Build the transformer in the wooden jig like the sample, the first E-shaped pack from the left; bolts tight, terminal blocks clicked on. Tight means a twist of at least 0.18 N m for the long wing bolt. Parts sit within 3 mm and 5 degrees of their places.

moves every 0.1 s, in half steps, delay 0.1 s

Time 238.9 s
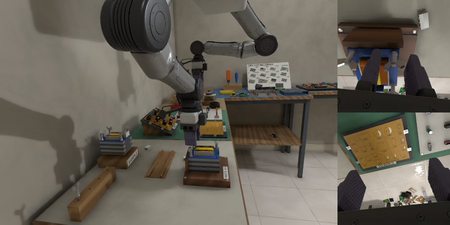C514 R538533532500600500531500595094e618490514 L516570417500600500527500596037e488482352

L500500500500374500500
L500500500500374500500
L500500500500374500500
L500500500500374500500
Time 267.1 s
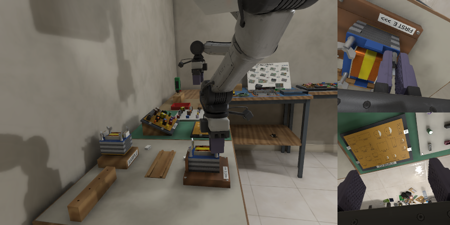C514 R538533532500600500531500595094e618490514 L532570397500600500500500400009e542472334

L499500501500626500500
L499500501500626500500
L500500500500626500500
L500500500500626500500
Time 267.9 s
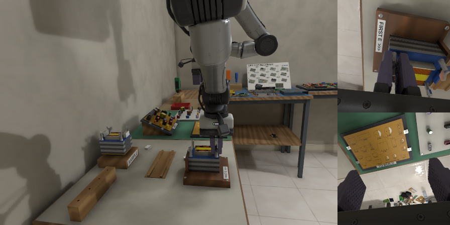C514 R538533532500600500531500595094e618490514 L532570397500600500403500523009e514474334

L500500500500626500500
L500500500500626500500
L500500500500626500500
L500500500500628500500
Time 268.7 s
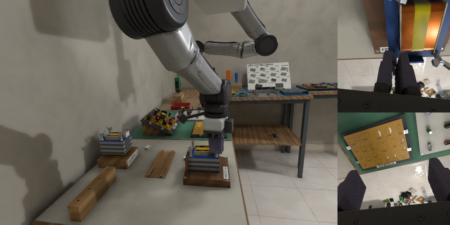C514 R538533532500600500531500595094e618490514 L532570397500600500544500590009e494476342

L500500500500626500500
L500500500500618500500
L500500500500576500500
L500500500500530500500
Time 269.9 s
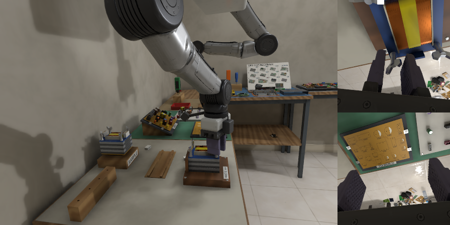C514 R538533532500600500531500595094e618489514 L532570397500600500554500584030e491476344

L500500500501374501500
L501500501500374500500
L500500500500374500500e540496482
L499500499500374500500
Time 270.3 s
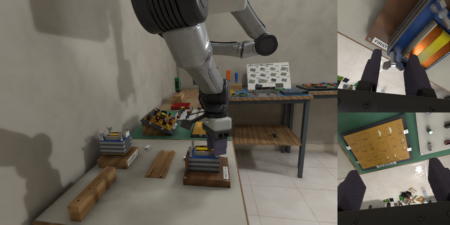C514 R538533532500600500531500595094e618489514 L532570397500600500468500595036e502475338

L500500500500374500500
L500500500500374500500
L501500501500374500500
L500500500500374500500
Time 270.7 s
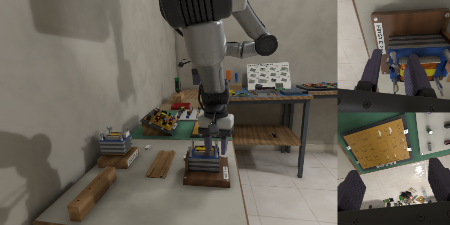C514 R538533532500600500531500595094e618490514 L532570397500600500406500534036e511474335

L500500500500374500500
L500500500499374501500
L501500501499374501500e557496496
L501500501500374500500
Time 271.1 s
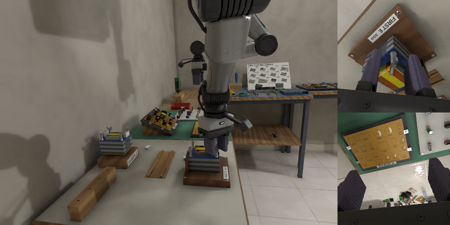C514 R538533532500600500531500595094e618490514 L531570397500600500415500448036e523473333

L500500500501374501500
L500500500500374500500
L500500500500374500500
L499500501500374500500e584496517
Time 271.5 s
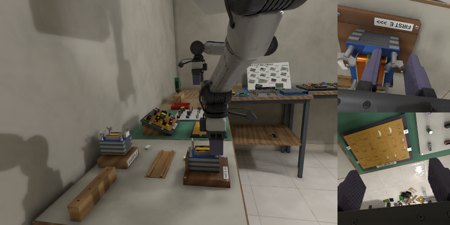C514 R538533532500600500531500595094e618489514 L532570397501600500488500401036e537472333

L500500500500374500500
L500500500499374501500
L503500500499374501500e606498546
L501500501500374500474
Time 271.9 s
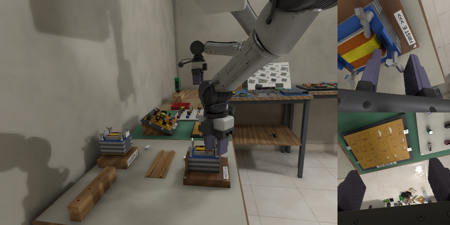C514 R538533532500600500531500595094e618489514 L531570397500600500570500429036e556471339

L499500501500376500500
L500500500500392500500e591500574
L501500501499474501500
L499500501500566503500e444500454
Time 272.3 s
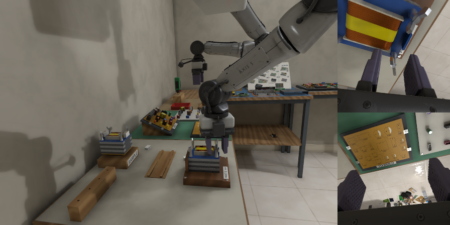C514 R538533533500600500531500595094e618489514 L532570397501600500600499500034e576471352

L496500498501618501500
L497500497500626500500
L500500500500628500500e386502442
L500500500500630500497
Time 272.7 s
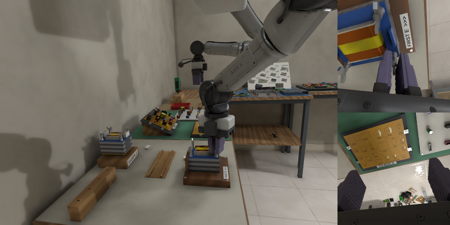C514 R538533532500600500531500595094e618489514 L532570397500600500579500438010e562471342

L499500501500628500500
L499500501500628500500
L499500501500628500500
L499500501500628500500e413506491
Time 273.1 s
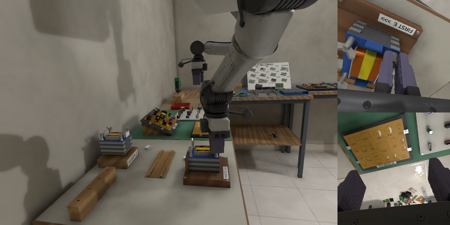C514 R538533532500600500531500595094e618489514 L532570397500600500489500401008e541472334

L499500501500628500500
L499500501500628500505
L499500501500626500500
L499500501500626500500
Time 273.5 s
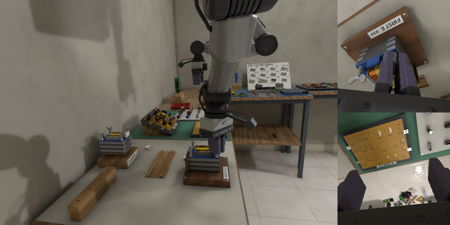C514 R538533532500600500531500595094e618489514 L532570397500600500415500447008e525473333

L499500501500628500500
L500500500500628500497
L500500500500626500500
L500500500500626500497e444506516
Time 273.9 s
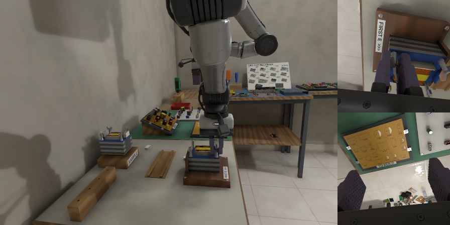C514 R538533532500600500531500595094e618489514 L532570397500600500406500533013e514474334

L500500500500626500506
L500500500500626500500
L500500500500626500500
L500500500500626500510
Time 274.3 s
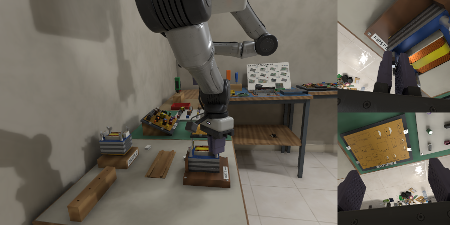C514 R538533532500600500531500595094e618489514 L532570397500600500467500594009e503475337

L500498500500626500500
L500498500500626500500
L500500500500628500500e446508533
L500500503500628500491
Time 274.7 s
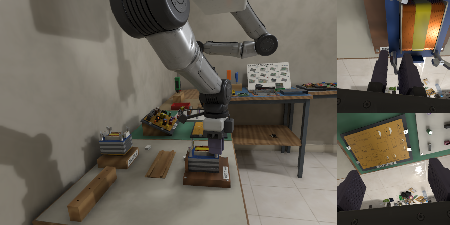C514 R538533532500600500531500595094e618489514 L532570397500600500543500590019e494476342

L499500501500626500500
L499500501500618500500
L500500500500576500500
L500500500500530500500
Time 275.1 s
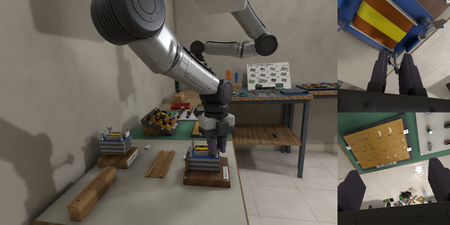C514 R538533532500600500531500595094e618490514 L532570397500600500597500524020e483477350

hold
hold
hold
hold
L501500501500450500526
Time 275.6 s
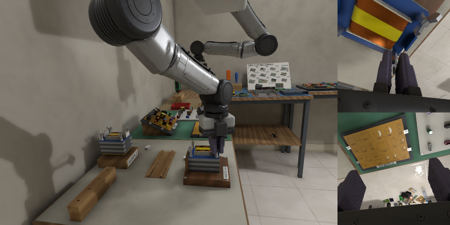C514 R538533532500600500531500595094e618490514 L532570397500600500599500510010e482478351

L501500501500400500500
L501500499500376500500
L500500497500374500500e547492465
L499500499500374500500
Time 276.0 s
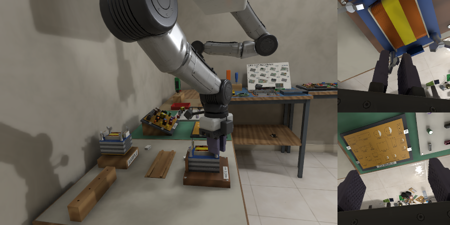C514 R538533532500600500531500595094e618490514 L532570397500600500572500570022e489477345

L500500500500374500500
L500500500500374500500
L500500500501374501500
L500500500501374501500
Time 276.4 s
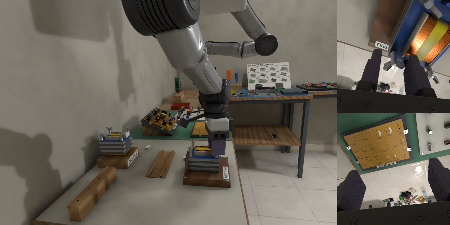C514 R538533532500600500531500595094e618490514 L532570397501600500490500600036e499475339

L500500500500374500500
L500500500500374500500
L499500501500374500500e544496489
L501500501500374500500
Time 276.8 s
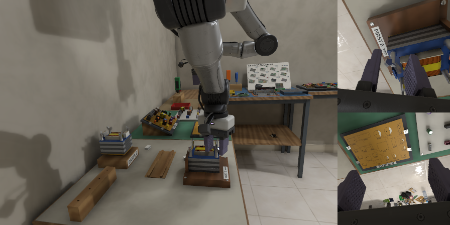C514 R538533532500600500531500595094e618490514 L531570397500600500416500554036e509474335

L500500500500374500500
L501500499500374500500
L500500500500374500500
L500500503500374500500e557498496
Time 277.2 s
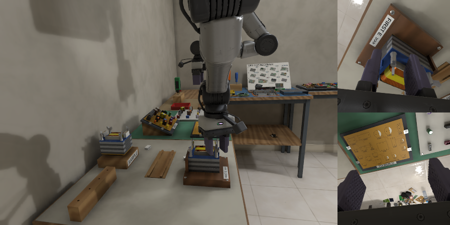C514 R538533532500600500531500595094e618489514 L532570397500600500405500468036e519473333

L501500501500374500500
L500500500500374500500
L501500499500374500500
L500500500500374500500e577496510
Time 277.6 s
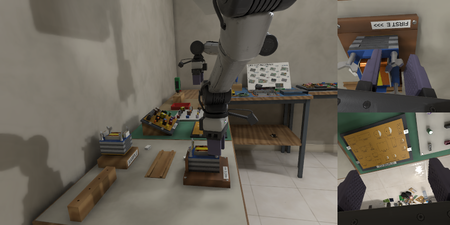C514 R538533532500600500531500595094e618489514 L532570397500600500466500406036e532472333

L500500500500374500500
L499500501500374500500
L501500501499374501500e601498535
L501500501499374501500
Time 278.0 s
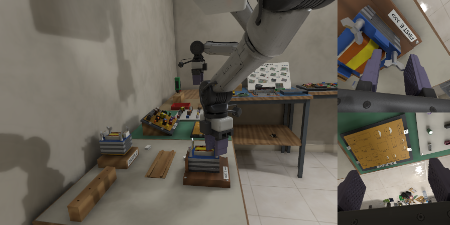C514 R538533532500600500531500595094e618489514 L531570397500600500552500415036e550472336

L500500500500374500464
L500500500500374500500e605498572
L500500500500392500500
L499500501499474501500
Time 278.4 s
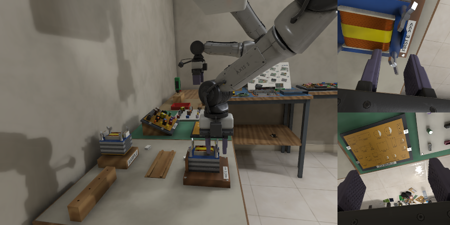C514 R538533532500600500531500595094e618490514 L532570397501600500599499488036e571471348

L500500500499566501500e446500454
L496500498499618501500
L497500497500628500500
L499500501501628499500e386500442
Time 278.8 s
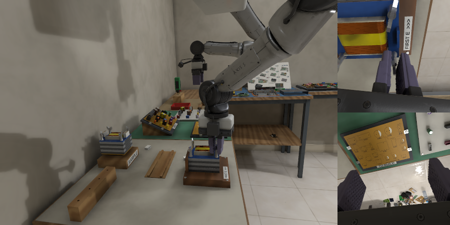C514 R538533532500600500531500595094e618490514 L532570397500600499590500457012e566472345

L501500501501628499500
L501500501501628499500
L501500501500628500500
L501500501500626500500e409504484
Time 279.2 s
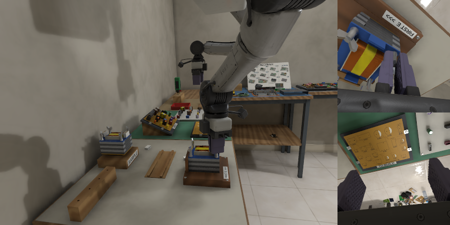C514 R538533532500600500531500595094e618489514 L532570397500600500511500401007e545472335

L500498500500626500500
L500498500500626500500
L500498500500626500500
L500498500500626500500
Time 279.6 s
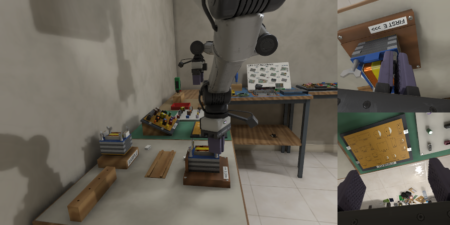C514 R538533532500600500531500595094e618489514 L532570397500600500429500429007e528473333

L500498500500626500500
L500498500500626500500
L500498500500626500500
L500498500500626500500e444506514
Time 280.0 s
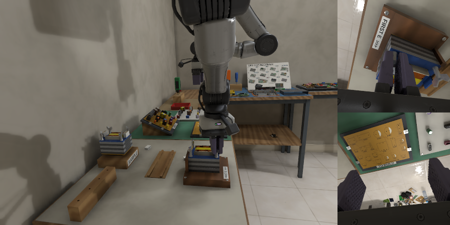C514 R538533532500600500531500595094e618489514 L532570397500600500401500511007e516474334

L500498500500626500500
L500498500500626500500
L500498500500628500500
L500498500500628500500
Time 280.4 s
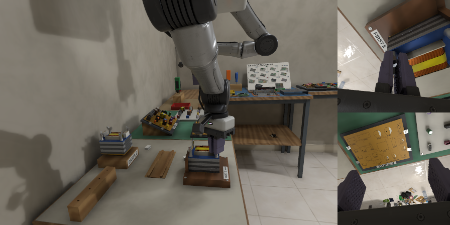C514 R538533532500600500531500595094e618490514 L532570397500600500446500584007e506475337

L500498500500628500500
L500498500500628500500e448506526
L500498500500620500500
L500498500500580500500
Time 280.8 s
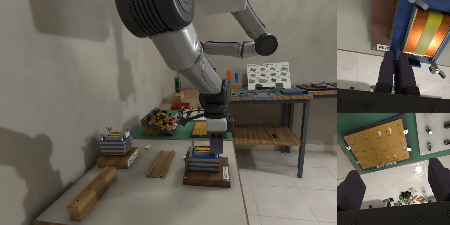C514 R538533532500600500531500595094e618490514 L532570397500600500521500598007e496476341

hold
hold
hold
hold
hold
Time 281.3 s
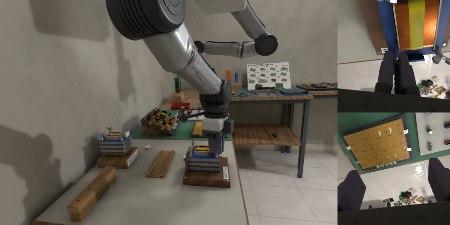C514 R538533532500600500531500595094e618490514 L532570397500600500553500585008e492476343

L499496501
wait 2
L499496501500540500500
L499496501500578500500
L499496501500598500500
L499496501500594500500
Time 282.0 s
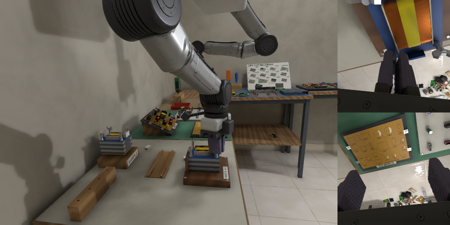C514 R538533532500600500531500595094e618490514 L532570397500600499572500570008e489477345

L499496501501562499500
L499496501501528499500
hold
hold
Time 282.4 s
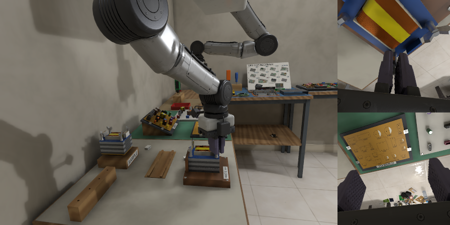C514 R538533532500600500531500595094e618490514 L532570397500600500594500535008e485477349

L499496501500504500528
hold
hold
hold
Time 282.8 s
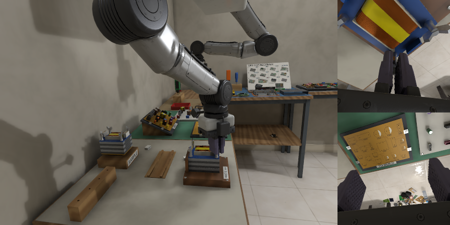C514 R538533532500600500531500595094e618490514 L532570397500600500594500533008e484477349

hold
L501500499
hold
hold
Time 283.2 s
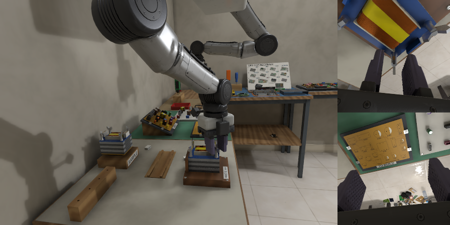C514 R538533532500600500531500595094e618489514 L531570397500600500595500532034e484477349

hold
hold
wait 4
L497482500500496500500
L496466501500486500500
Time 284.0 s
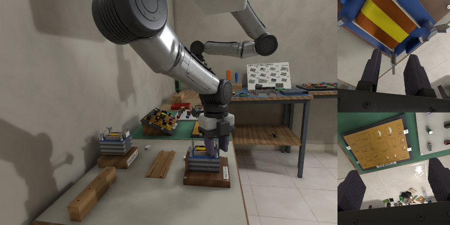C514 R538533532500600500531500595094e618490514 L532570397500600500595500532036e484477349

L489468502500464500500
L481480504500442500500
L477490505500428500500
L474496505499424501500
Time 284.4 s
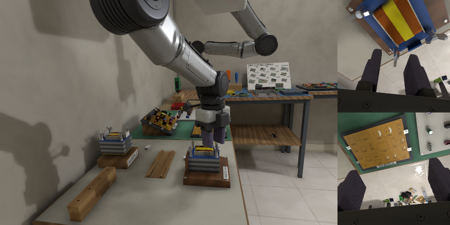C514 R538533532500600500531500595094e618490514 L529564398501600500581500559036e485474344

L476500506500424500500
L476500506501426501500
L477500505501426501500
L477500505500424500500
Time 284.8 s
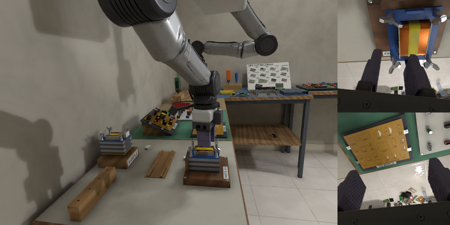C514 R538533532500600500531500595094e618490514 L524564399500600500539500592036e489472340

L476500506500424500500
L476500506500424500500
L476500506500424500500
L476500506500424500500
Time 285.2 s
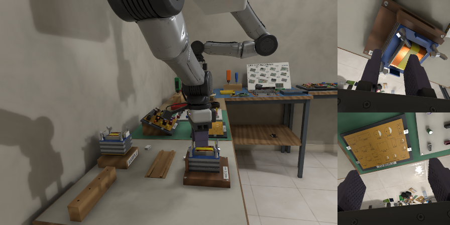C514 R538533532500600500531500595094e618490514 L519564400500600500486500599036e493471338

L476500506500424500500
L477502505500426500500
L479504503500434500500
L481504504499444501500
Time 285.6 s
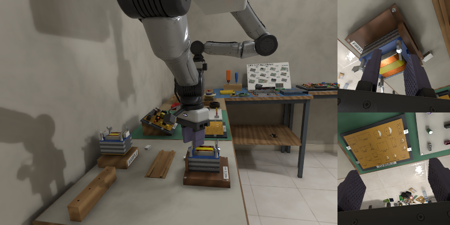C514 R538533532500600500531500595094e618490514 L515564401500600500442500582036e496470336

L489502502500466500500
L496502501500486500500
hold
hold
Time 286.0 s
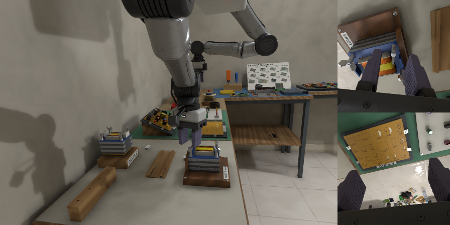C514 R538533532500600500531500595094e618490514 L512564401500600500422500563036e498471336

L501510501500502500484
L500522500
L501526501
L501524501
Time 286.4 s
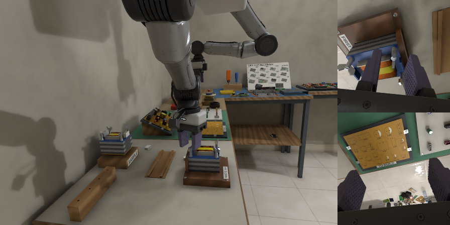C514 R538533532500600500531500595094e618490514 L512567401500600500423500564036e498472337

L500514500
hold
L500500500
L500500500500500500480
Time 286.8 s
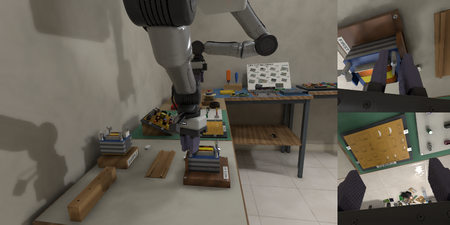C514 R538533532500600500531500595094e618490514 L512570401500600500423500564020e499474338

hold
hold
hold
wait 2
L500500500500536500500
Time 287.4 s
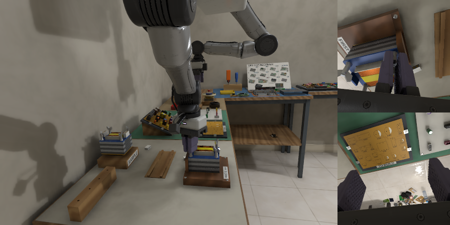C514 R538533532500600500531500595094e618490514 L512570401500600500423500564007e499474338

L500500500500574500500
L500500500500594500500
L500500500500588500500
L500500500500558500500
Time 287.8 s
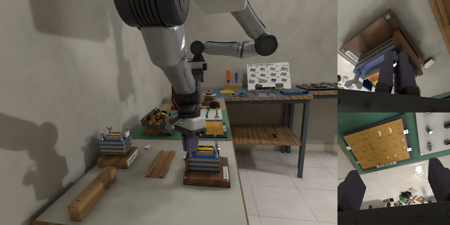C514 R538533532500600500531500595094e618490514 L512570401500600500447500585007e495473339

hold
hold
hold
L500500500500502500529
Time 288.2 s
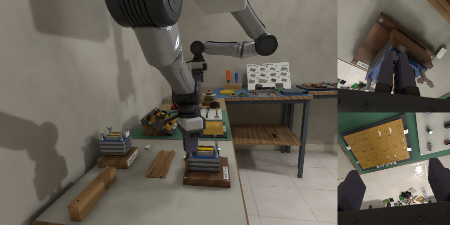C514 R538533532500600500531500595094e618490514 L512570401500600500477500597007e492473340

hold
hold
hold
hold
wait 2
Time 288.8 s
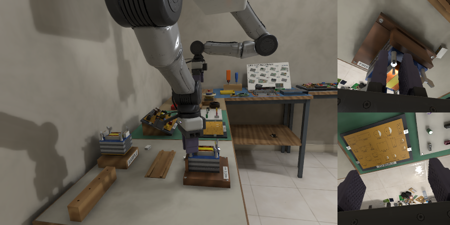C514 R538533532500600500531500595094e618490514 L512570401500600500478500598024e492473340

hold
hold
hold
L499480501500498500520e490490495
L496462507500494500500
